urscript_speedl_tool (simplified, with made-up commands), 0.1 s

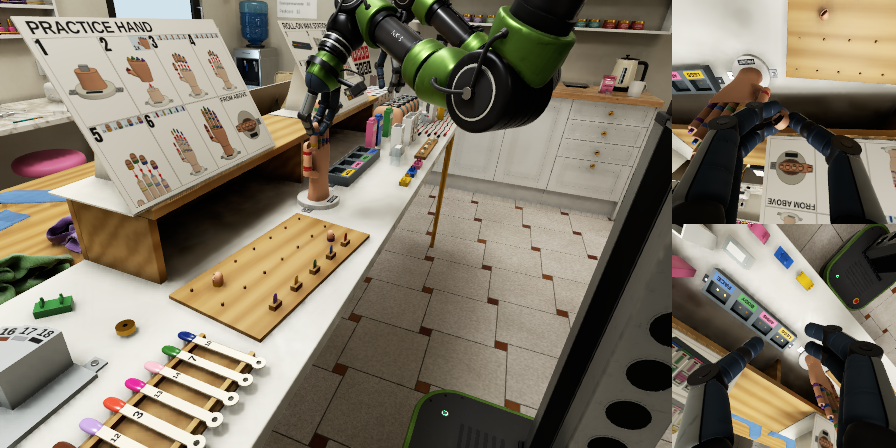R 149 162 1142, 1 100 0, 42 -1 -91, 45, tips 0 -31 146, 12 31 147, -12 31 147. L -36 206 820, -18 96 23, -55 9 -83, 5, tips 0 12 144, 12 -12 146, -12 -10 146. Base. Camera 433, 2 46 89, 100 -4 0

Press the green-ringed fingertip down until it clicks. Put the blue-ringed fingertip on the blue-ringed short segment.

right: speedl(in_tool([0.000, 0.000, 0.000, 0.00, 0.00, 0.00]), a=5)
right: rq_move(164)
right: set_thumb([0.000, 0.000, 0.000])
right: set_index([0.000, 0.000, 0.000])
right: set_middle([0.000, 0.000, 0.000])
left: speedl(in_tool([-0.124, -0.109, -0.115, 0.03, 0.70, 1.46]), a=5)
left: rq_move(255)
left: set_thumb([0.000, 0.000, 0.000])
left: set_index([0.000, 0.000, 0.000])
left: set_middle([0.000, 0.000, 0.000])
set_base([0.000, 0.000, 0.00])
